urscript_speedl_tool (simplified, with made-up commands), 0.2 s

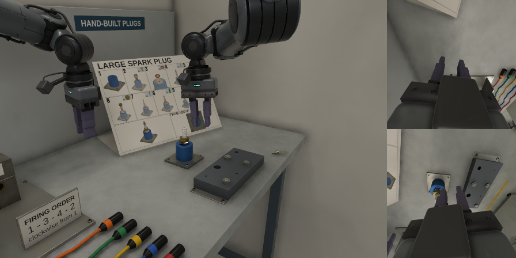R 26 270 761, 8 99 -8, 96 -9 -26, 25. L -281 275 697, 0 100 0, 69 0 -73, 33. Base. Camera 387, 0 36 93, 100 -1 0

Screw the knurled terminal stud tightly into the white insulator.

right: speedl(in_tool([0.031, 0.076, 0.030, -0.20, -0.10, -0.67]), a=5)
right: rq_move(188)
left: speedl(in_tool([0.000, 0.000, 0.000, 0.00, 0.00, 0.00]), a=5)
left: rq_move(166)
set_base([0.000, 0.000, 0.00])
